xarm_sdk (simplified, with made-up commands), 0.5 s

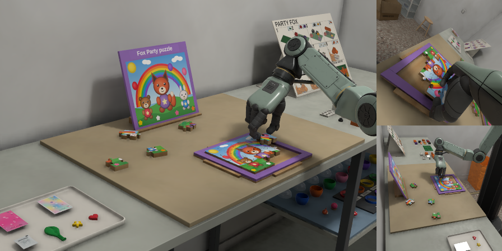R 475 -225 39, 11 -5 -99, 43 90 0, 21, tips 23 28 130, 23 82 131, 8 54 76, -13 52 67. Base. Camera 236 1197 585, 29 -89 -35, -94 -33 6
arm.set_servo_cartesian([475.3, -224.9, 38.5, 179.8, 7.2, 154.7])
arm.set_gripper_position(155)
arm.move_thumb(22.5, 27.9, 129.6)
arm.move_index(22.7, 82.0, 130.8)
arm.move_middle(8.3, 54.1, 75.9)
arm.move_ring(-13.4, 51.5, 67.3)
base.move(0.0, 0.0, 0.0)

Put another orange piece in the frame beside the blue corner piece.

arm.set_servo_cartesian([475.5, -225.2, 32.3, 179.8, 7.3, 154.6])
arm.set_gripper_position(45)
arm.move_thumb(21.6, 39.9, 124.6)
arm.move_index(24.7, 70.0, 126.8)
arm.move_middle(8.3, 53.3, 76.5)
arm.move_ring(-13.3, 50.7, 67.8)
